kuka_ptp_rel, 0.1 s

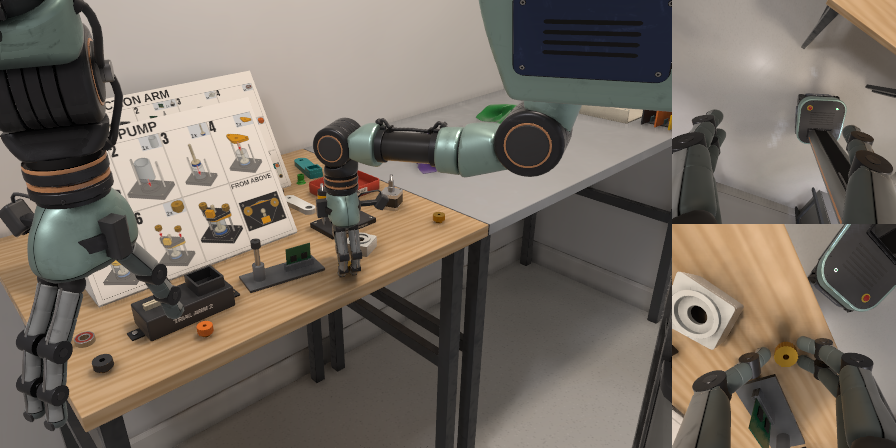R joints 7 -1 81 -1 -88 -129, 453 -230 19, 0 0 -100, -63 78 0, 28, tips 0 -23 146, 12 22 147, -12 22 147. L joints -40 133 125 -85 34 -41, 376 357 265, 0 0 -100, 0 -100 0, 126, tips 0 75 145, 12 -74 147, -12 -74 147. Torso joints 862. Base. Camera 4 639 586, 42 -79 -45, -89 -45 -5

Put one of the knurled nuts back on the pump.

R: GRIP(17.4)
